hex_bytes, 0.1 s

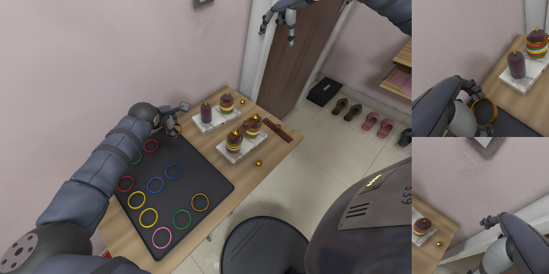R 226 322 630, 0 100 0, -65 0 76, 96, tips 15 -12 123, 24 105 124, 6 106 125, -10 40 66, -22 39 60. L -133 532 416, 19 98 3, 18 -1 -98, 52, tips 15 -12 124, 24 -79 125, 7 -81 126, -9 -41 60, -21 -40 54. Base. Camera 645, -3 82 57, 100 3 0

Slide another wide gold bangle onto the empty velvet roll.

8008008008008008000008008008008008008008008008008008008008008008008F97617C38118167DB9C6800800800800800800800800800800800800800800800800800800
